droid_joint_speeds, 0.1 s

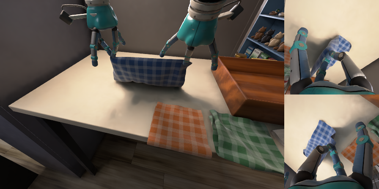R joints 122 14 -131 92 -78 33 105, 501 -29 143, 37 0 -93, -91 21 -37, 0, tips 0 -5 124, 76 0 122, 0 3 127, -76 0 122. L joints 111 46 -127 96 -65 45 132, 499 217 145, 9 -2 -100, 19 98 0, 0, tips 0 0 122, 75 0 122, 0 -8 126, -83 0 119. Torso joints 527. Base. Head 14 40. Camera 159 21 280, 74 19 -65, 25 -97 0

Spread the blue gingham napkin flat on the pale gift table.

[0.17, 0.13, 0.11, 0.13, 0.12, 0.11, -0.09, 1.00, 0.000, 0.000, 0.000, 0.000, 0.000, 0.000, 0.000, 0.000, 0.000, 0.000, 0.000, 0.000, 0.18, 0.15, 0.06, 0.13, 0.08, 0.17, -0.13, 1.00, 0.000, 0.000, 0.000, 0.000, 0.000, 0.000, 0.000, 0.000, 0.000, 0.000, 0.000, 0.000, 0.000, 0.000, 0.000, 0.00, 0.00, 0.00]
